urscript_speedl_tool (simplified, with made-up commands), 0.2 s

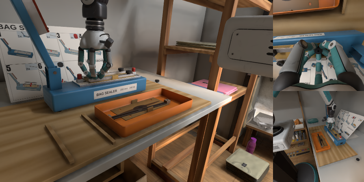R -136 153 585, 0 100 0, -95 0 30, 19, tips 0 -18 146, 16 -6 145, 10 14 146, -9 14 145, -17 -5 145. Base. Camera 264, 2 33 94, 100 -6 0

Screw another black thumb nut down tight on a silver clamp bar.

speedl(in_tool([0.000, 0.000, -0.002, 0.00, 0.00, 1.95]), a=5)
rq_move(248)
set_thumb([0.000, 0.000, 0.000])
set_index([0.000, 0.000, 0.000])
set_middle([0.000, 0.000, 0.000])
set_ring([0.000, 0.000, 0.000])
set_little([0.000, 0.000, 0.000])
set_base([0.000, 0.000, 0.00])
